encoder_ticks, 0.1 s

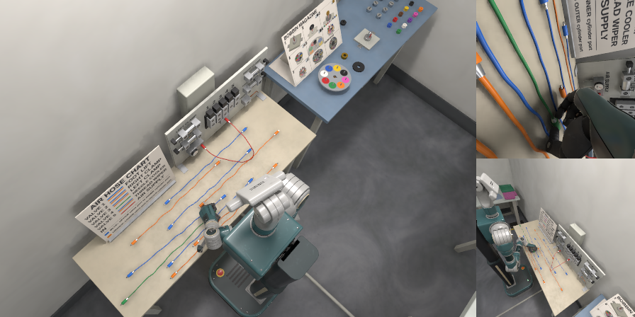R joints -5 9 -60 99 -52 -98 45, 300 -32 1, 0 -63 -78, 100 -2 1, 6, tips 17 32 107, 18 63 108, 6 43 74, -10 40 67, -21 39 59. Torso joints 783. Base. Camera -30 269 1702, 23 -31 -92, -73 -68 4
1988,2145,1360,3177,1456,929,2557,6,17,32,107,18,63,108,6,43,74,-10,40,67,-21,39,59,783,0,0,2048

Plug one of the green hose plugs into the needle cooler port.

1988,2147,1362,3177,1458,930,2556,0,18,35,107,19,58,108,6,44,74,-10,41,66,-21,39,59,782,0,0,2048
